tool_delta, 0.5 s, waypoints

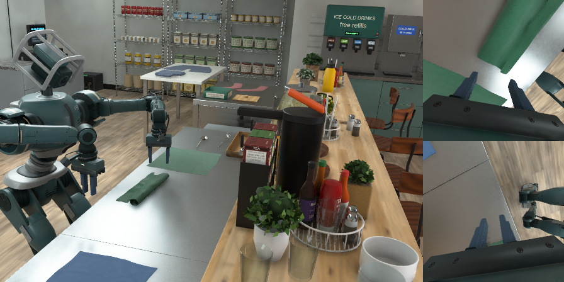R -403 638 1283, 0 100 1, -90 0 43, 26. L -209 678 1696, 0 100 1, -100 0 -2, 66. Base. Camera 749, 1 32 95, 100 -4 0

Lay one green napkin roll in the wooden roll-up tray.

R500500500 L500500500500500499500 B500500355
